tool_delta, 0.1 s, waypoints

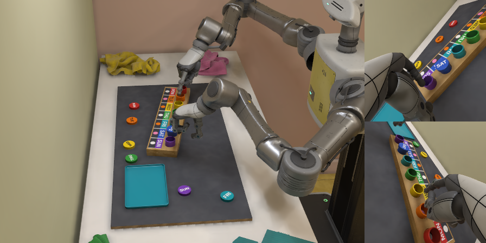R 33 922 1693, 0 100 1, -77 0 -64, 0, tips 27 85 102, 31 118 131, 6 44 70, -11 41 63. L 15 922 1352, -6 100 2, 92 6 -38, 20, tips 16 -25 122, 17 -76 123, 7 -47 80, -11 -44 71. Base. Camera 1015, 0 54 84, 100 0 0

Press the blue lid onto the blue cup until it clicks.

R513515500499501497500t500500500i500500500m500500499r500500501 L484510500500500500501t500500500i500500500m500500500r500500499 B500500500
